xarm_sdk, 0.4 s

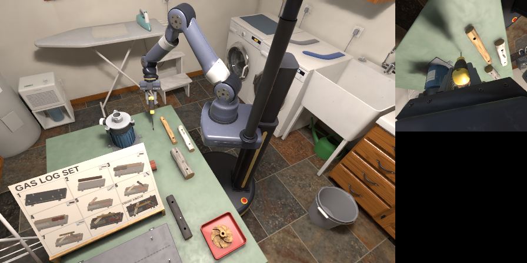R 468 -88 931, -5 47 -88, -99 -12 0, 32. Base. Camera 197 848 1724, 0 -68 -74, -100 -4 5
arm.set_servo_cartesian([468.3, -88.2, 930.9, -179.8, 28.5, -83.2])
arm.set_gripper_position(245)
base.move(0.0, 0.0, 0.0)

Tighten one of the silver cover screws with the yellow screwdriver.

arm.set_servo_cartesian([469.9, -86.6, 942.1, -179.5, 27.4, -82.6])
arm.set_gripper_position(167)
